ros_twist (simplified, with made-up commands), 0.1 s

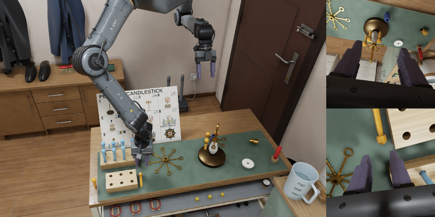R 147 -436 84, -1 -7 -100, -81 -58 5, 32. L 254 6 354, 27 -30 -91, 75 66 0, 60. Base. Camera 592 -1057 1016, -37 69 -63, 87 49 2

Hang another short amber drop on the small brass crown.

right_twist: {linear: {x: -0.008, y: -0.001, z: -0.087}, angular: {x: 0.10, y: -0.07, z: 0.09}}
right_gripper: {position: 0.032}
left_twist: {linear: {x: 0.000, y: 0.000, z: 0.000}, angular: {x: 0.00, y: 0.00, z: 0.00}}
left_gripper: {position: 0.060}
cmd_vel: {linear: {x: 0.000, y: 0.000}, angular: {z: 0.00}}
